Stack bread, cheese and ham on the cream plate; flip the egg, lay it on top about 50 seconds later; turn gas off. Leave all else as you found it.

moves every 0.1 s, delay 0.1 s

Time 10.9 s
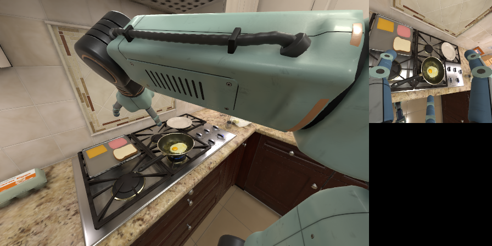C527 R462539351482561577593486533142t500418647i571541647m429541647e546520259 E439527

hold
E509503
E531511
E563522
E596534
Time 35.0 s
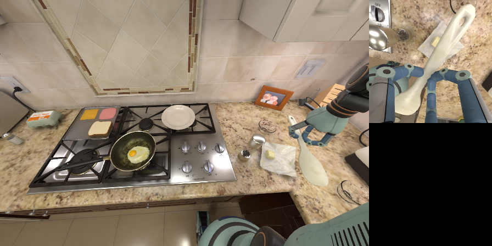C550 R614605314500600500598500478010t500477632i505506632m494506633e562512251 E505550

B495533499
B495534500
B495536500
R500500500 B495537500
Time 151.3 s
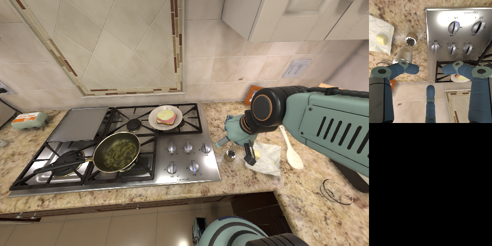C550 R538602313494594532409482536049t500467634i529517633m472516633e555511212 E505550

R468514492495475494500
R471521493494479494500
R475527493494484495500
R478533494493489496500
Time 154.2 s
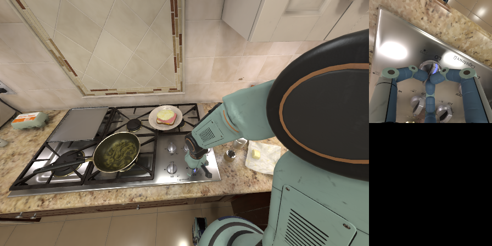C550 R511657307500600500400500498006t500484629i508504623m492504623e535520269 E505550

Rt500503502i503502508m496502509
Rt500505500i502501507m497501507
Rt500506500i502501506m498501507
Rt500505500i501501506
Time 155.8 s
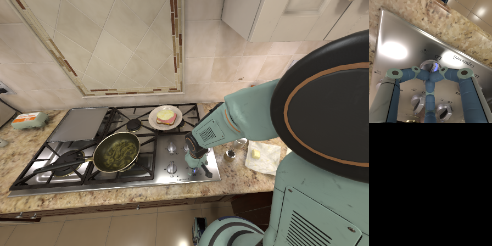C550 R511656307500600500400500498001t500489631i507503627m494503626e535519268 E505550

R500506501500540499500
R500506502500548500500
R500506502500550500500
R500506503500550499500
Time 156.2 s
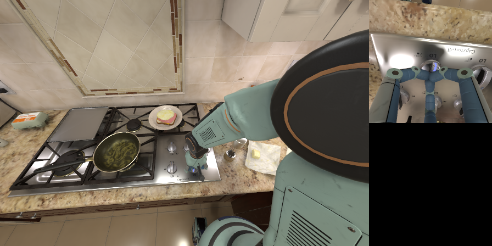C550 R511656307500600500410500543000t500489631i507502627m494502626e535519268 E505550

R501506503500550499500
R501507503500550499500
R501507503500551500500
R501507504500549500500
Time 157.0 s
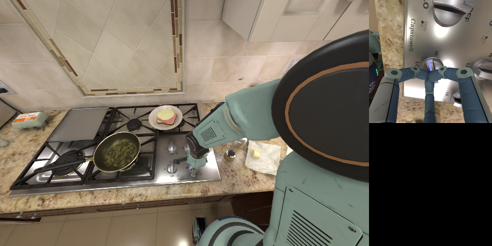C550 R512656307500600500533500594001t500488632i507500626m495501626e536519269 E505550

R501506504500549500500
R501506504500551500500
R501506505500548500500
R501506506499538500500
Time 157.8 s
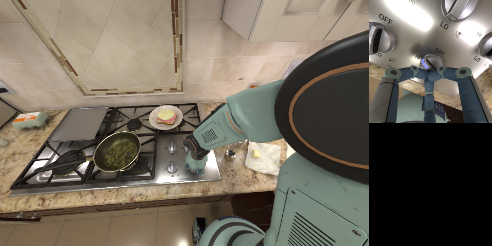C550 R512656306500600501600500504001t500486632i507499626m495500626e536519268 E505550

R504506508499506500500
hold
hold
R501501503500500500500
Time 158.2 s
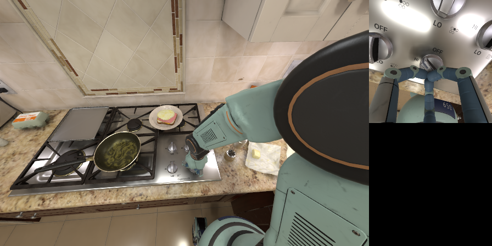C550 R512656306500600501600500493001t500486632i507499626m495500626e536519268 E505550

hold
Rt500512493i491499497m507499497
Ri491499496m507498497
R501500501500500500500
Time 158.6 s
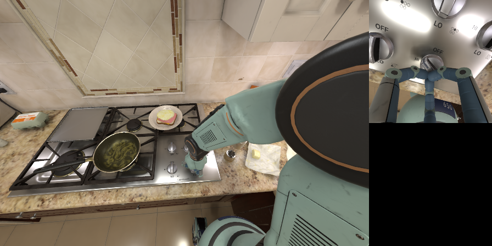C550 R511656305501600501600500493000t500488633i507500627m495501627e536518267 E505550

Rt500512492
Ri490498495m508497495
hold
R500500500t500511492
Rm507496495
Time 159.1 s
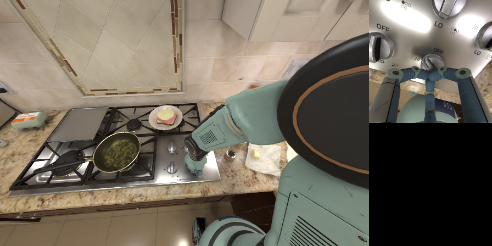C550 R511655305501600501600500494000t500489633i507501628m495502628e536518266 E505550

hold
Rt500511493i491496494
hold
Rt500509493i493497495m505497495
R501501501t500500497i501502499m497501500
Rt500490500i512508503m487507503
Rt500486500i516510504m483509504
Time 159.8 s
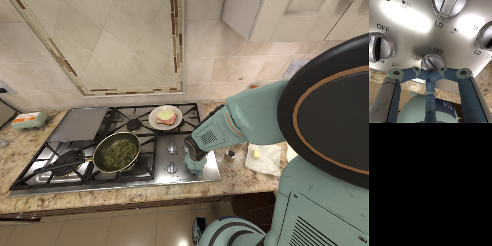C550 R511655304501600501600500493001t500490632i507502628m494503628e535518266 E505550

Rt500486501i516510505
Rt500493500i514509505
Rt500498500i510507505m497502501
Ri505504503
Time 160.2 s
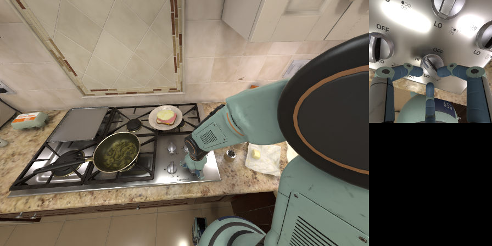C550 R511655305501600501600500493034t500476633i523512632m478512632e535518266 E505550

Ri498499500m501500500
Ri496498499
Ri496498499
Rm501500500
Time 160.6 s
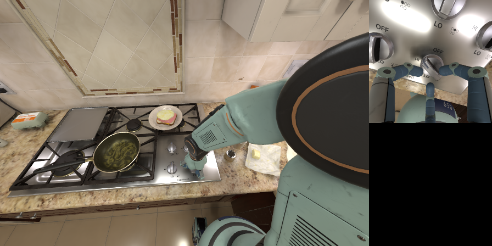C550 R511655305501600501600500493034t500476633i523513633m478512632e535518266 E505550

hold
R501501501t500491502i509505504m490506505
R504503505499501500500t500488505
R505500506t500490504
R504491504
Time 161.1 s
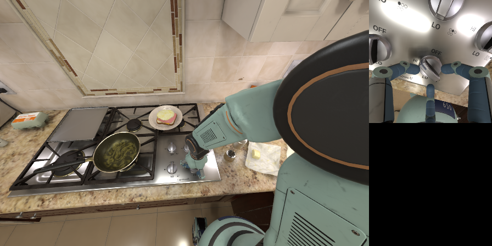C550 R512656306501600500600499493050t500467636i529516637m471517637e535519267 E505550

R502481500500501500500
R501474497t500500499
R500468495
R500464491t500499500
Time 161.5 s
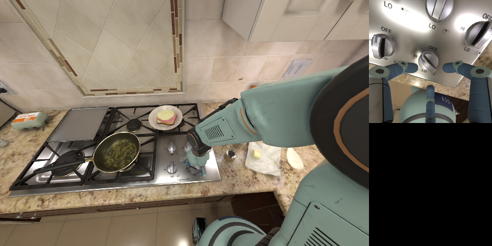C550 R513647305501600500600499492055t500464637i530517637m469518637e539516262 E505550

R501462488499500501500t500500501
R501461486
R501463486
R500468488
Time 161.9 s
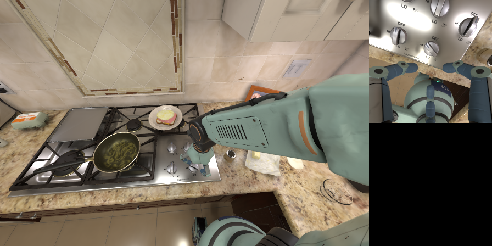C550 R513630300500600500600500492055t500464637i530517637m469518637e547511246 E505550

R500476492
R500485495
R500492497
R500497499
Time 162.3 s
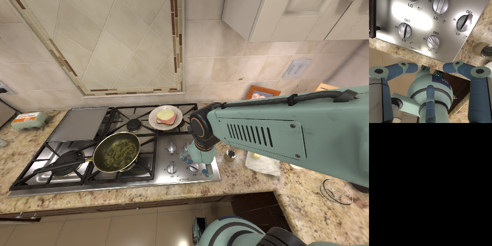C550 R513621297500600500600500492055t500464637i530517637m469518637e552509237 E505550

hold
R500500500
hold
R500501500500498500500t500503496i497498495m503498495
R500503502500495500500t500504497i498499499m502499499
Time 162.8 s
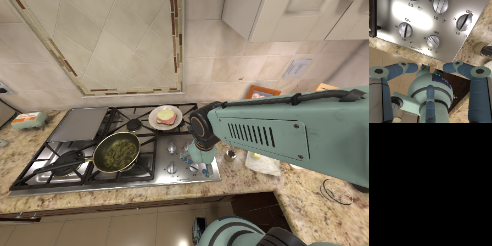C550 R513620297500600499600500492055t500464637i530517637m469518637e553509236 E505550

R499508504500490500500t500506498i493496498m507496498
R499513506500484500500t500501498i499500498m501499498
R499517507500477500500t500501501i496498498m504498498
R498521509501471500500t500496502i502501498m498501498
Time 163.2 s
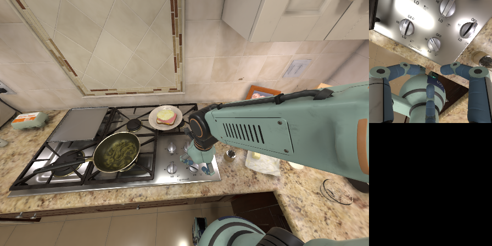C550 R513624298500600499599500511044t500469634i526515634m474515634e551510239 E505550

R498524510501468500500t500499500
R498524511500467500500
R499523511500468500500t500501497
R498524511500467501500
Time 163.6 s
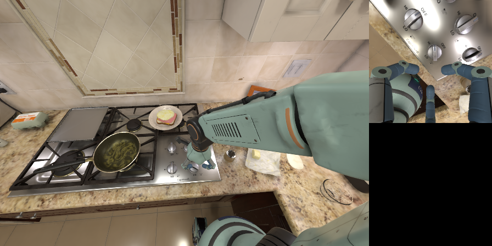C550 R512635303501600499583500556048t500468634i527516632m472516633e546511249 E505550

R498522509501469501500
R498519508501473501500
R499515507500479500500
R500510505500486500500
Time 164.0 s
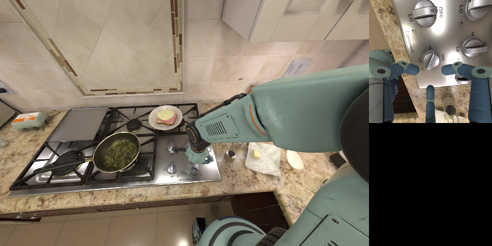C550 R511644307500600500552500586048t500468633i527516632m472516633e541514258 E505550

R500505502501492500500
R500502500
hold
hold
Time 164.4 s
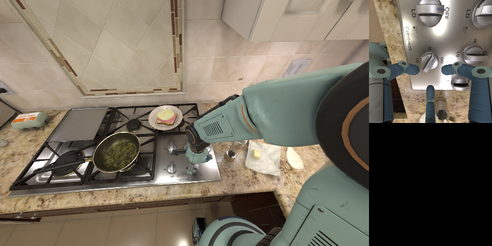C550 R511646308501600500543499590048t500468632i527516632m472516633e539516261 E505550

R499509501
R499518500499500501500
R499519500
R499517500
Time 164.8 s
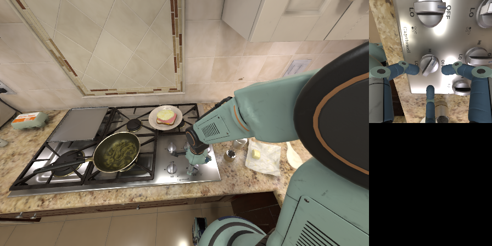C550 R511651308500600499543501590048t500468632i527516632m472516633e538517264 E505550

R499515500
R500512500
R500507500
hold
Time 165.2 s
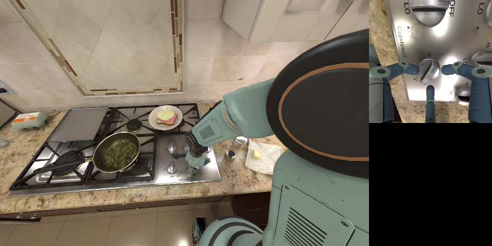C550 R510657308500600499543501590048t500468632i527516632m472516633e535520269 E505550

hold
hold
Rt500504500i496498500m505498500
hold
Rt500504500i496498500m504498500
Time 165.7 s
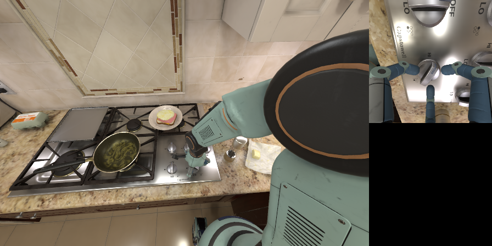C550 R510657308500600499543501590044t500470632i526515632m474515633e535520270 E505550

Ri496498500m504497500
Rt500506500i496498500m504497500
Ri496498500m504497500
Ri496498500m504498500
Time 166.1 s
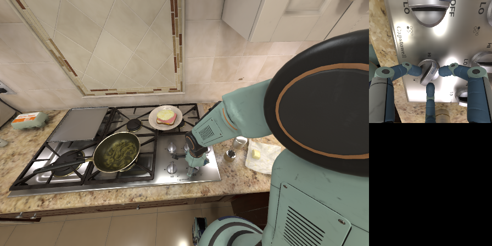C550 R510657308500600499543501590033t500475632i521513632m479512633e535520270 E505550

Rt500503500i496497500m504498500
Rt500503500i496497500m504498500
Rt500503500i496497500m504497500
Rt500504500i496497500m504497500
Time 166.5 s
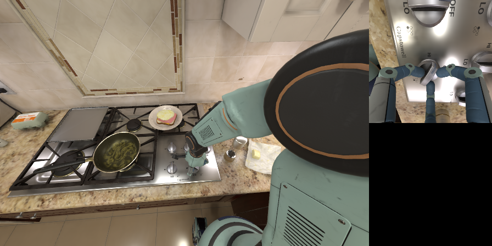C550 R510657308500600499543501590024t500479633i517510633m483510633e535520270 E505550

Rt500504500i496497500m499500500
Rt500504500i495497500m499500500
Rt500499500i495497499
Ri495496499
Ri495495499
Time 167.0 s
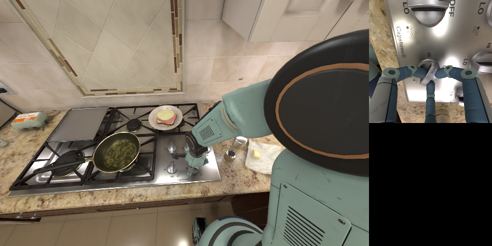C550 R510657308500600499543501590019t500482633i513510634m484510633e535520270 E505550

Ri495495499
Ri495495499
Ri494494498
Ri494494498
Rt500501500i498495497m502499499
Rt500505497i493493493m507496496
Rt500509495i489490488m512493492
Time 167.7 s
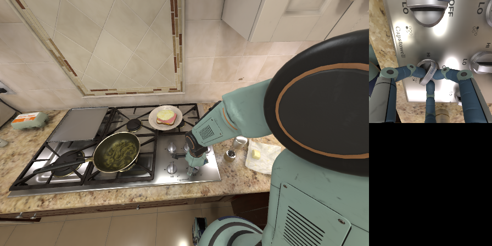C550 R510657308499600499543501590016t500481633i508508635m484509633e535520269 E505550

R500500498t500511494i486488486m513492491
Ri489488488m509493493
Rt500511494i491488491m506492495
Ri491487491
hold
Rm506491494
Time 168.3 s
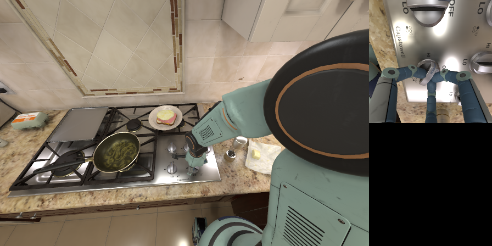C550 R510657308500600500543501590009t500483632i504508632m490509630e535520269 E505550

R501500498500509500500
R501500498500525500500
R501500497500537499500i492486490
R501500497499541499500
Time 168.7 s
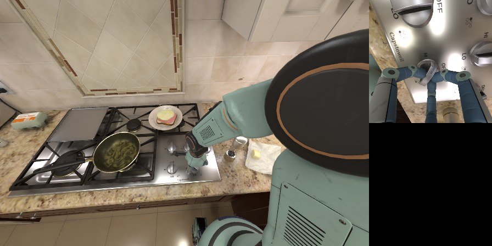C550 R511657308499600500563500578009t500483632i503508632m490508631e535520269 E505550

R501500497499541500500
R500500496500542500500
R500500496500537500500t500511492i493485491m505490494
R499500497500529500500
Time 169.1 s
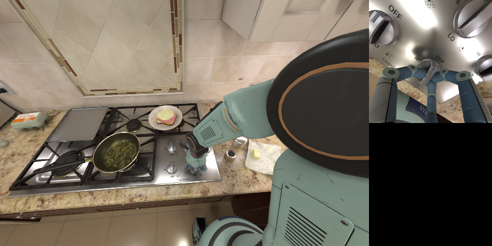C550 R511657308499600500596501529009t500483632i504508632m491509631e535520269 E505550

R498500497500524499500
R498500497500522499500
R498500497500517500500
Ri493485491m503489495
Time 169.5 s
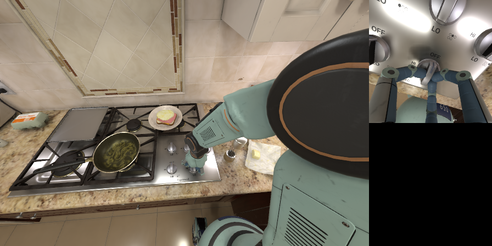C550 R511657307500600500600500495009t500483632i505508633m492509631e535520269 E505550

hold
R498501499500501500500
Rm501488495
R499500500500500500500
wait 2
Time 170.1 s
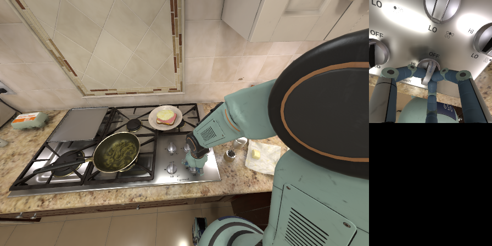C550 R511657307500600500600500491009t500482633i505507633m492509631e535520269 E505550

Rt500513491i493486492m500488496
R500500500500500500500
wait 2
Ri494487492m499488496
R500500500500500500500
hold
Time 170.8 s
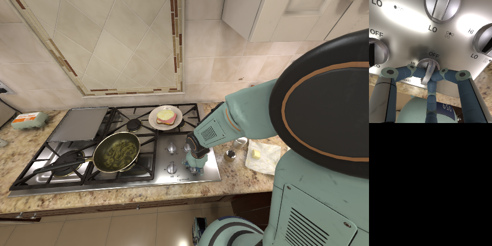C550 R512657307500600500600500492009t500481633i505507633m492508631e535519269 E505550

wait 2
Rt500511492i494491494m500493497
Rt500505497i498496498m500497499
Rt500499500i501500500m499500500
Rt500497500i503501500m497501500
Rt500495500i505503500m495502500
Rt500487500i519510499m486506501
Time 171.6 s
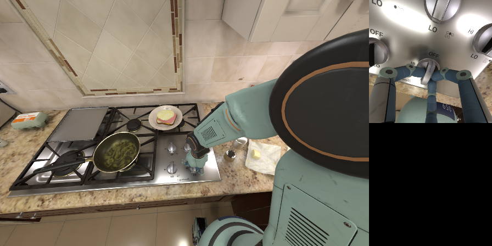C550 R512657307500600500600500492013t500479633i506507633m491509631e535519269 E505550

Rt500490500i517508499m484506501
Rt500497499i513504499m488504501
Rt500503500i505500500m495501501
Rt500504500m500500501
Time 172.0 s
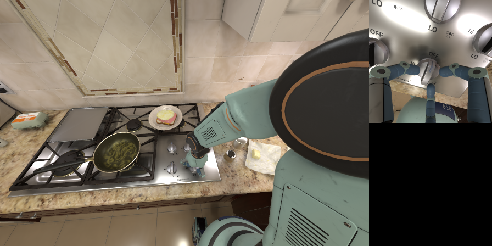C550 R512657307500600500600500492040t500470633i523514632m476514632e536519269 E505550

Rm501499500
hold
hold
R498498499500501500500t500493502i508504505m493504505
R497495499500502500500t500491505
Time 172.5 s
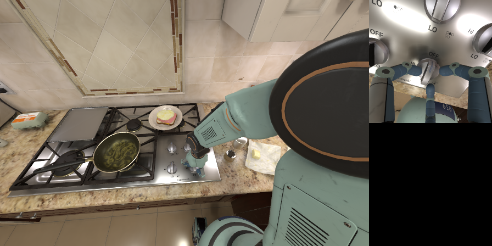C550 R512657307500600500600500492038t500473633i524514633m476514632e535519269 E505550

R498489499t500492504
R499481500m497502501
R499474498
R499468497
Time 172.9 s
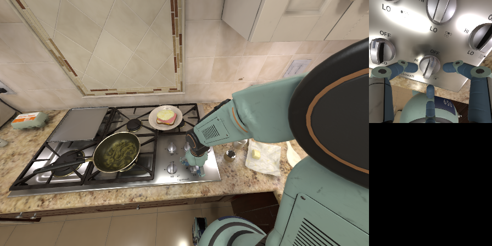C550 R511650307500600500600500490055t500464637i531517637m469518637e537517265 E505550

R500463494
R500459491
R500458490
R500458490
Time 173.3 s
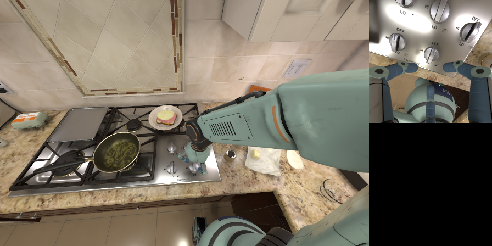C550 R511634304500600500600501490056t500464637i531518637m469518637e544512251 E505550

R500462491
R501469492
R500477494
R500487497
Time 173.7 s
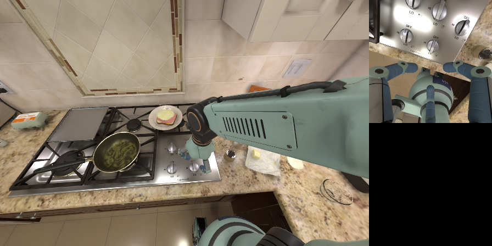C550 R511618300500600500600500490056t500464637i531518637m469518637e551510239 E505550

R500495499
hold
hold
hold
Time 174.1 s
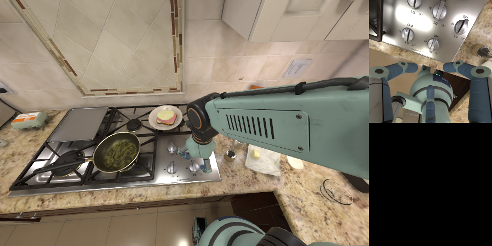C550 R511616299500600500599500490056t500464637i531518637m469518637e553509236 E505550

R500500500
hold
hold
hold
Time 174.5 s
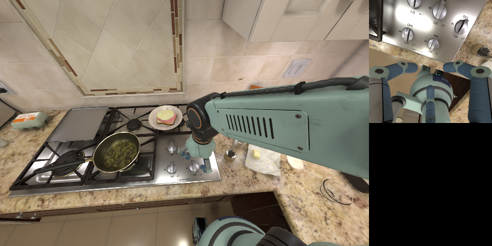C550 R511616299500600500599500490056t500464637i531518637m469518637e553509236 E505550

hold
hold
hold
hold
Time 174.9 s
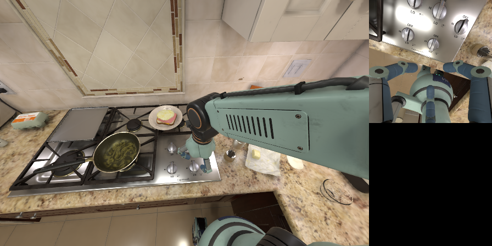C550 R511616299500600500599500490056t500464637i531518637m469518637e553509236 E505550

done
